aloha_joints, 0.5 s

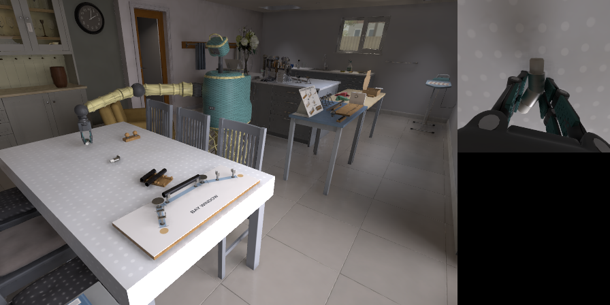R joints 95 45 65 42 109 78 115, 928 -651 788, 1 0 -100, -85 52 0, 33. Torso joints 538. Base. Camera 1999 1068 1483, -82 -41 -40, -46 89 2
[1.658, 0.790, 1.135, 0.732, 1.898, 1.364, 2.012, 0.29, 0.538, 0.000, 0.000, 0.000]

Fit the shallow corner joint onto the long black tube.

[1.741, 0.800, 1.162, 0.744, 1.867, 1.462, 2.019, 0.00, 0.537, 0.000, 0.000, 0.000]
